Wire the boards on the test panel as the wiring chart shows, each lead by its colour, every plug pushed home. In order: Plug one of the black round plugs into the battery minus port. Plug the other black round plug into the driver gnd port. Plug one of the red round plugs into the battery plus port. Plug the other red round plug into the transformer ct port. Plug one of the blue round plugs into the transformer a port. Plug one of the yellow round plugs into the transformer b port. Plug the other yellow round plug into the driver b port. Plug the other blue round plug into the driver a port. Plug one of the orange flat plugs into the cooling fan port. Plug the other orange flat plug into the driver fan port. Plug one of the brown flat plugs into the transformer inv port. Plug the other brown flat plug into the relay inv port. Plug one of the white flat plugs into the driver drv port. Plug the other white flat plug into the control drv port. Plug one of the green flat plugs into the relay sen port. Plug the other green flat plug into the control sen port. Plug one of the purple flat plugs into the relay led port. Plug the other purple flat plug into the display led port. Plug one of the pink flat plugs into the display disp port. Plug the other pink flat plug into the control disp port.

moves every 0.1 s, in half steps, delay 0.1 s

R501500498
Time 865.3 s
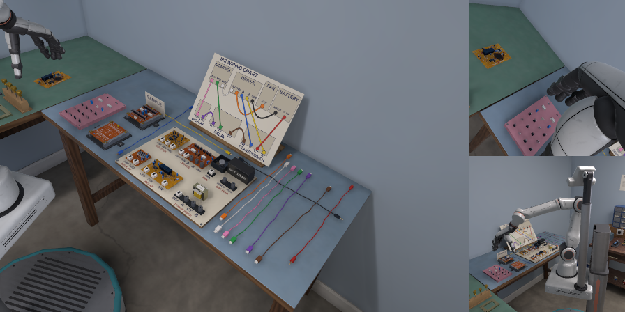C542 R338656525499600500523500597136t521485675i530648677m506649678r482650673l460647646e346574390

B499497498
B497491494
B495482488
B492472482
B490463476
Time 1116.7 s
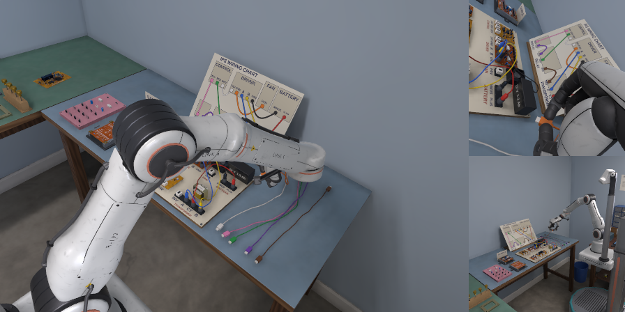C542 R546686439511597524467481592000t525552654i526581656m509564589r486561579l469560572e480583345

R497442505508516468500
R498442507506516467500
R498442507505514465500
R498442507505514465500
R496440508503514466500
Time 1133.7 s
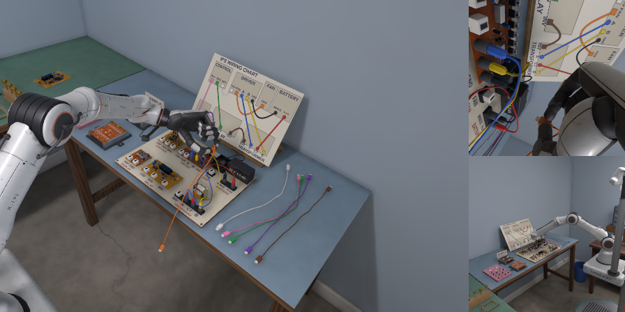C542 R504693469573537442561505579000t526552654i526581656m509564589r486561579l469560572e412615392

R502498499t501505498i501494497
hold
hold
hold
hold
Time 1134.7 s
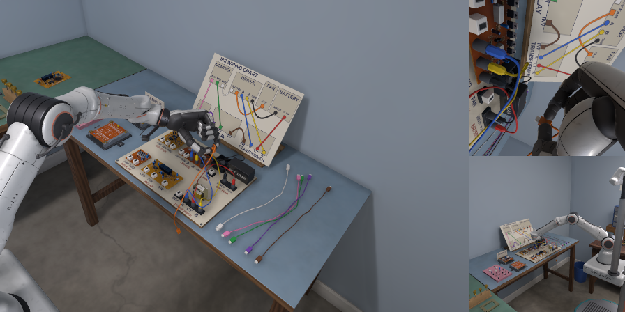C542 R504693470573537442560505580000t526551654i526581656m509564589r486561579l469560572e412615391

hold
hold
hold
hold
hold
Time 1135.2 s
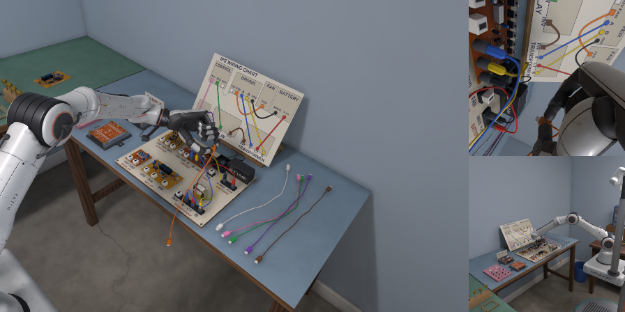C542 R504693470573537442560505580000t526551654i526581656m509564589r486561579l469560572e412615391

hold
hold
hold
hold
hold
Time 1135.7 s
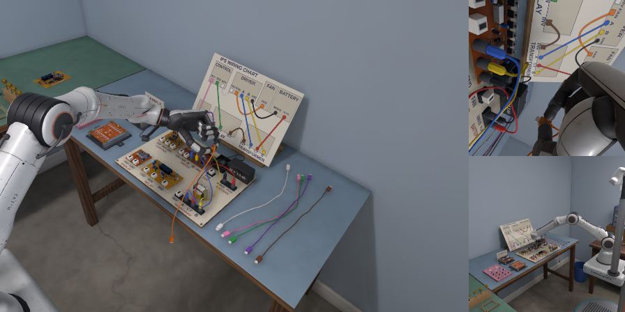C542 R504693470573537442560505580000t526551654i526581656m509564589r486561579l469560572e412615391

hold
hold
hold
hold
hold
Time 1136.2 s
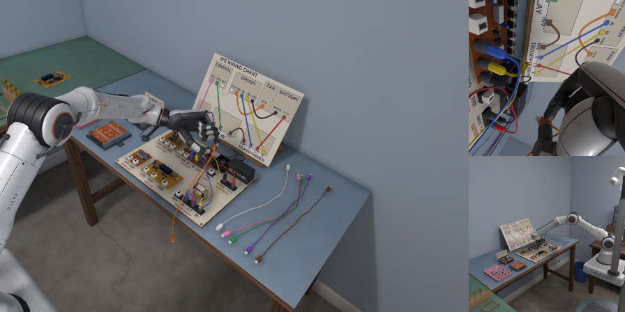C542 R504693470573537442560505580000t526551654i526581656m509564589r486561579l469560572e412615391

R499502496
R499518493501500502500
R498536491
R498544491503500500500
R498540494504500502500
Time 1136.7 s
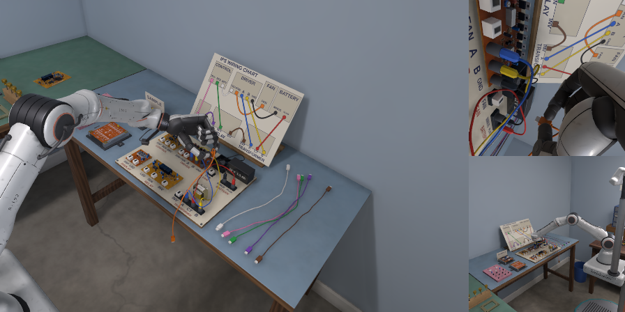C542 R503699469573538442560505580000t526551654i526581656m509564589r486561579l469560572e412616392

R499532496t501506498
R501530494
R500528497
R500522497
R502520499
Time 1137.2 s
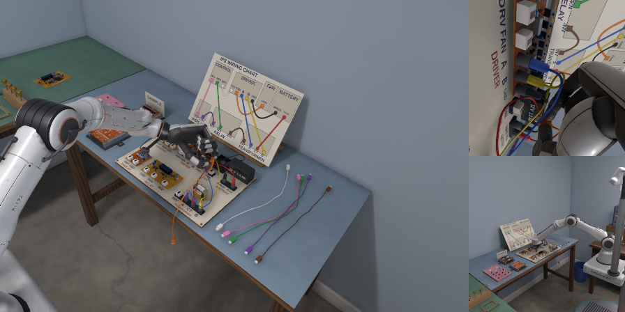C542 R503708468572539443561504579000t526551654i526581656m509564589r486561579l469560572e413620394

R504516502
R505512503t499506497
R505510503
R504506502
hold
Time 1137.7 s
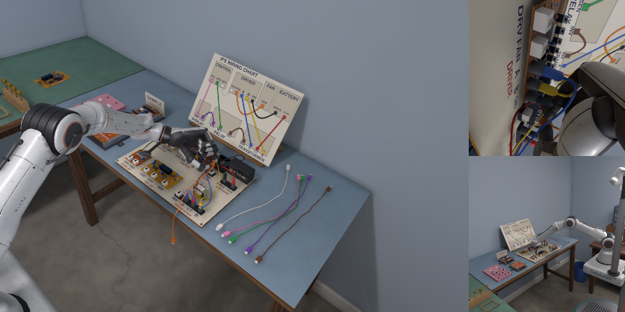C542 R504712470572539443561504579000t524552654i526581656m509564589r486561579l469560572e414624396

hold
hold
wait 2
R499502498510500502500
R500508500517502505500
R500510497513502503500
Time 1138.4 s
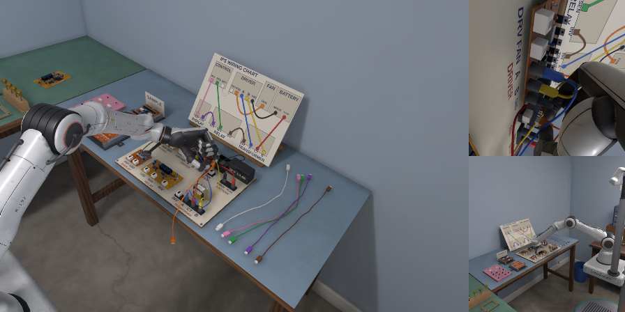C542 R504713470572541444560503580000t524552654i526581656m509564589r486561579l469560572e414624396

R500512497504500502500t501506498
R500508497
R500504497
Rt501507498i501493497
Rt502508497i502492496
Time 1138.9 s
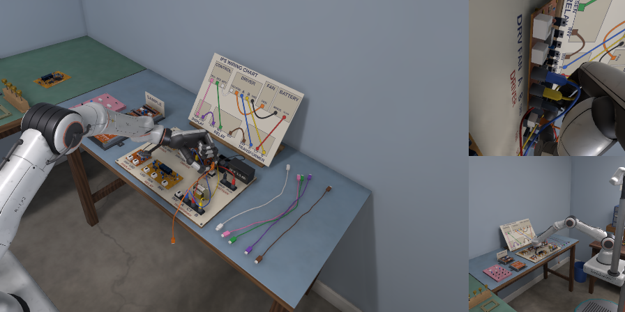C542 R504715470571545446561499579000t524552654i526581656m509564589r486561579l469560572e415624395

Rt502510496i502490495
Rt503513494i503487493m500500501r500500501
Rt504521489i504479487m500499502l501499501
Rt505525486i505475484m500499501
R498508494t505526486
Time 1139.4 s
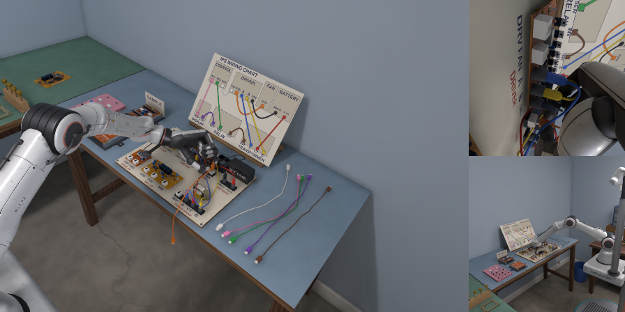C542 R504715470571545446561499579000t523552654i527581657m509564590r486561580l469559572e415624395

R497512493
R495516491m500501499r499500499l500501499
R497522490i506474483
R497526490
R496528488
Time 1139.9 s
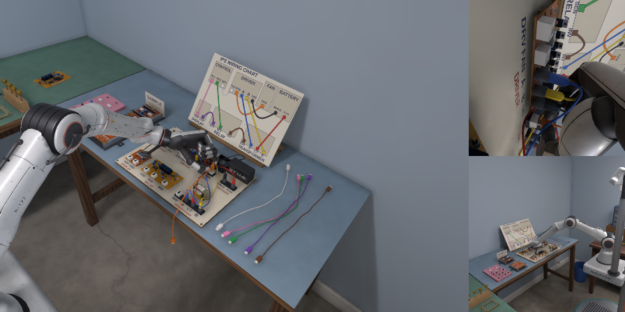C542 R504716470571545447561498579000t521554654i525582657m509564589r485561579l468560572e414624396

hold
hold
hold
R496518488
R496512488
R496510488
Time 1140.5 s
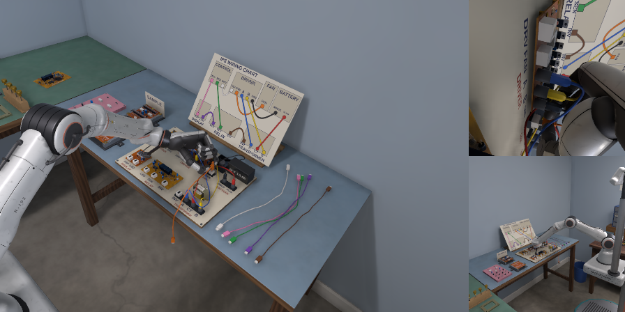C542 R504717470571546447561497579000t521554653i525582658m509564589r485561579l468560572e414624396

hold
hold
hold
R498506494498500501500t506522488i505475484m500499501r500500501l501499501
R500502497501500502500t504511494i503486491m500498507r501497504l502497504
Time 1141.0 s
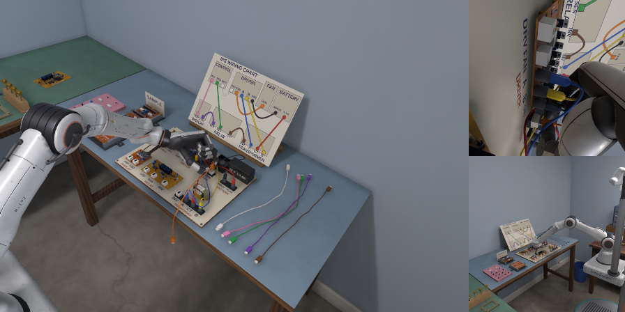C542 R504716470571546447561497579000t522555653i525582658m509564589r485561579l468560572e414624396

R500502497t503498500i500499497m500499508r500498508l501498506
Rt502493501i499504499m500498512r500497512l501498507
Rt503493502i500505500m499499510
Rt502494501r500499506
Rt501498501i500504501l500500502
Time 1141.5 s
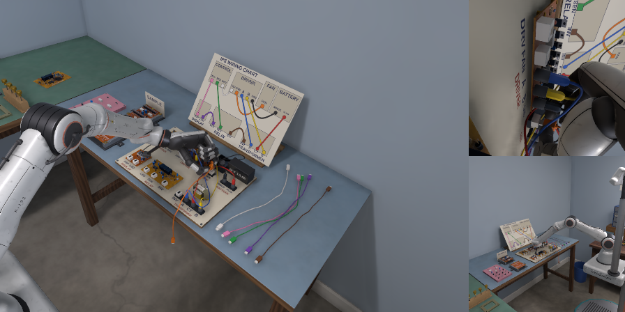C542 R504717470571547447561497579003t524548654i525584656m509561602r486557591l469556580e414623395

R502500499i499503500l500500502
R503494497499500498500t499501500m500501501l500500502
R506486495496502498500i499502501l501500502
R505482493496502498500
R505482493497502497500i500499501l501499501
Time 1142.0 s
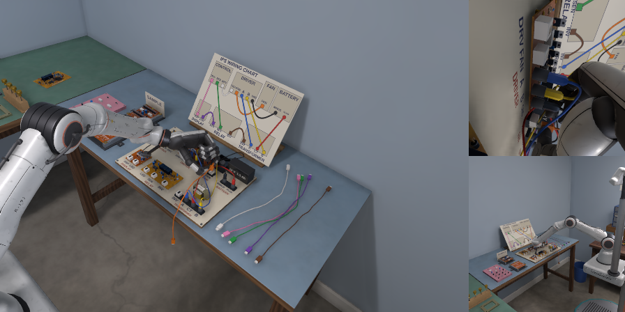C542 R504715470571545446562497579007t524547655i525588657m509562605r486557594l469556583e414623395

R506482495i500498500l500499501
R505484496
R502488496
hold
Ri500499499
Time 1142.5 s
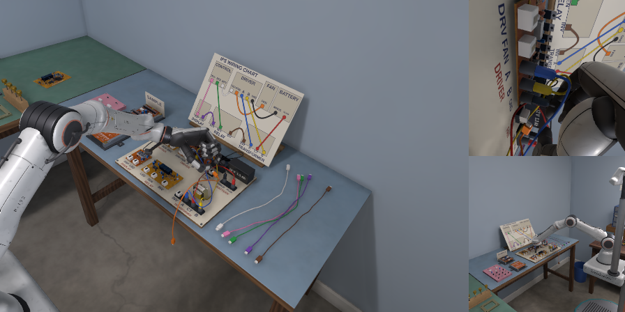C542 R505711469571544445562497578006t524547655i525587657m509562605r486557594l469555584e414622394

hold
hold
hold
hold
hold
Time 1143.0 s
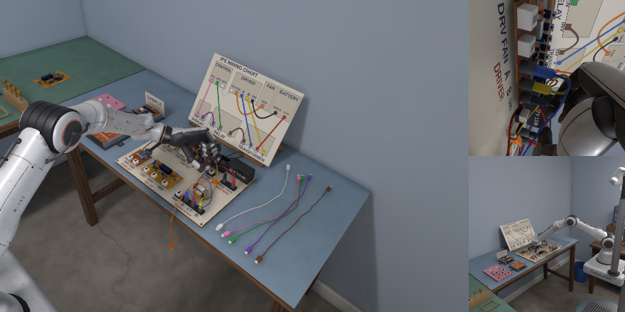C542 R505711469571544445562497578006t524547655i525587657m509562605r486557594l469555584e414622395

hold
hold
R490460500t500498500i500501500
R480424501501502502500
R479422496512508508500
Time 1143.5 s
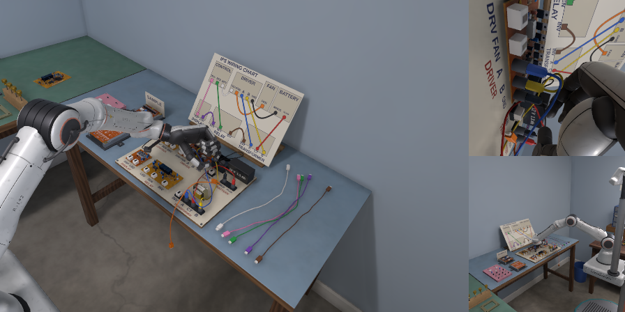C542 R504706469571544445562497578007t524546655i525588657m509562605r486557594l469555584e414620394

R486448486521516514500
R491460479527522514500
R491464476525524515500
R490466472525524518500
R491470466525524518500
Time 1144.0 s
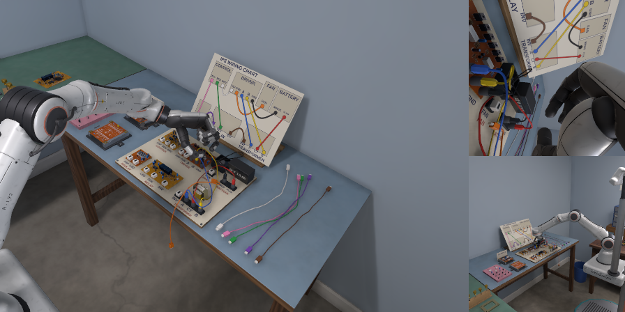C542 R499694466556563446575491566009t524545655i525588657m509562605r486557594l469555584e412609387

R491474461524526517500
R493480459521526516500
R493484459519526518500
R493484457521528519500
R493486457519528518500
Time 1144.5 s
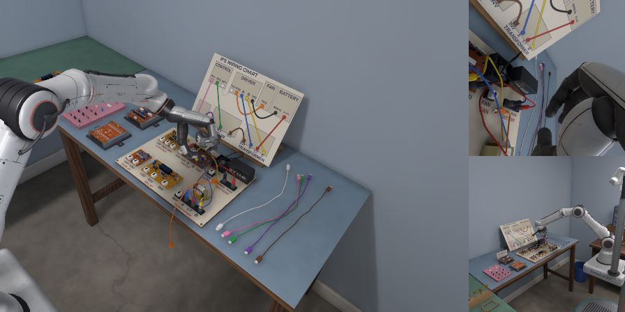C542 R495690456531582452589492544009t524545655i525588657m509562605r486557594l469555584e413600379

R493488457519528518500
R493490457518528519500
R493490457518528519500
R490494456518528519500
R489494458517528517500
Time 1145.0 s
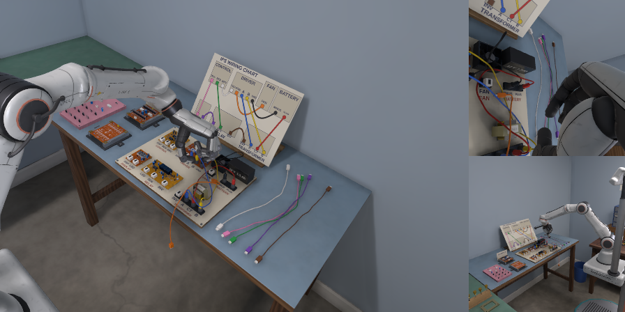C542 R491688444503594465599503516009t524545655i525588657m509562605r486557594l469555584e414591369

R490496456515530519500
R489498458515530519500
R489500458515530519500
R489498458514530517500
R489500458512530518500
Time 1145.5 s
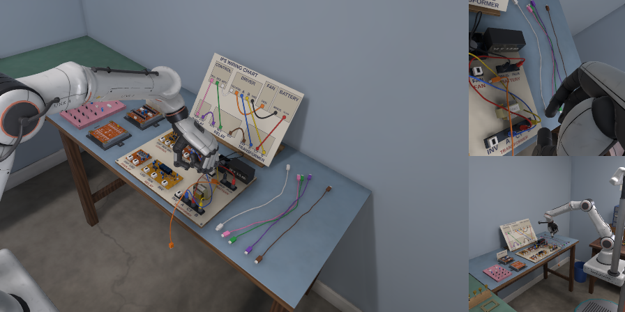C542 R487688435481596480598518492009t524545655i525588657m509562605r486557594l469555584e415587362

R487502459512532518500
R487504459512532518500
R486504460512530518500
R486504460509530518500
R487504462509532518500
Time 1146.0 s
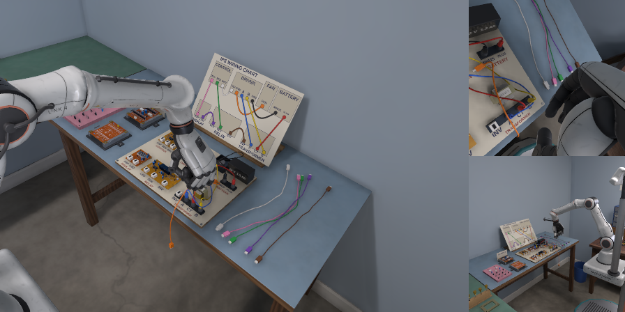C542 R482689426462593501587536468009t524545655i525588657m509562605r486557594l469555584e417584354

R487504462509532518500
R487504462509532518500
R487504462509532518500
R487504462509532518500
R485502463508530517500
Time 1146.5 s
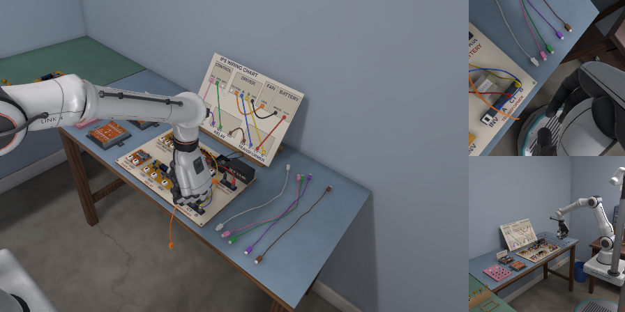C542 R478691417450583526564555446009t524545655i525588657m509562605r486557594l469555584e417580346

R485504463507530518500
R487504464507532518500
R487504464507532518500
R487504464507532518500
R487506464507532518500
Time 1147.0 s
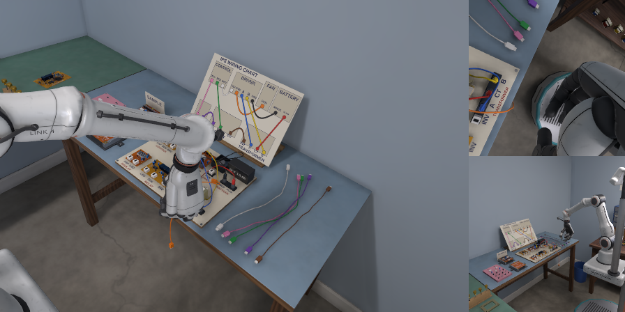C542 R474691409449573545539567436009t524545655i525588657m509562605r486557594l469555584e417579341

R486508467507532518500
R488510469505532519500
R489512470505532519500
R487516472504532520500
R489518473505530522500
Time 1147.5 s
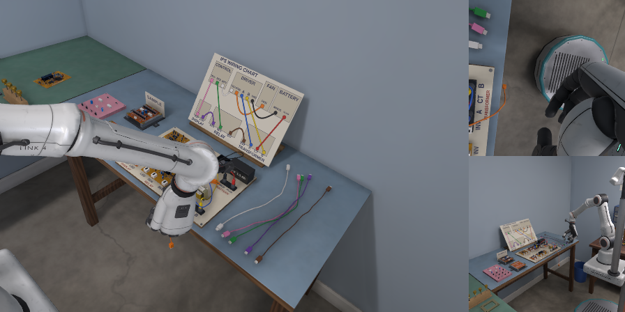C542 R472694402454561565506575434009t524545655i525588657m509562605r486557594l469555584e417577335

R490522478505530522500
R492524481504530520500
R493526482502530522500
R495528484503530523500
R496530488503530523500
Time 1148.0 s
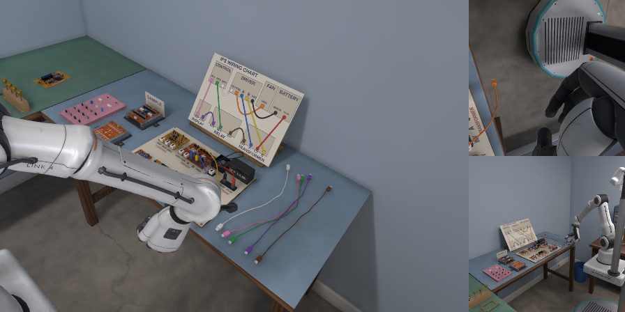C542 R470700398464550579471574440009t524545655i525588657m509562605r486557594l469555584e422579333

R497528493502528522500
R496530495502528522500
R497530497503530523500
R497532497502530524500
R497532497502530524500
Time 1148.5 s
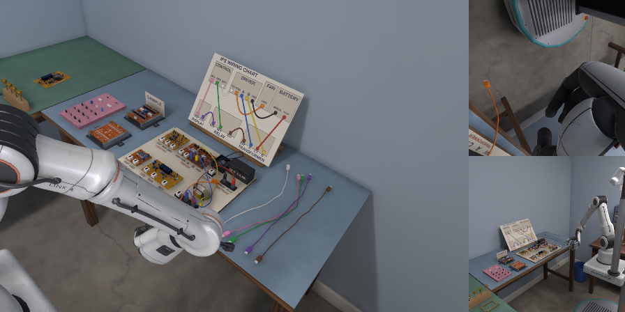C542 R470708397478541588440566454009t524545655i525588657m509562605r486557594l469555584e430583332

R497530497503528523500
R497530497503528523500
R499532498502528524500
R499532498500530523500
R500530497500530523500
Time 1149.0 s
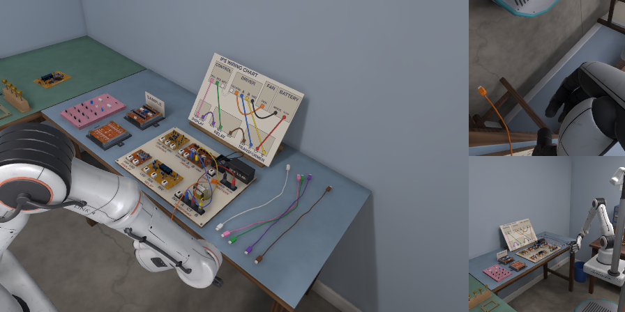C542 R471717397494536593417550475009t524545655i525588657m509562605r486557594l469555584e440589332

R499530498502528524500
R500532500502528524500
R502532499502528524500
R502530499500528523500
R502532499500528523500
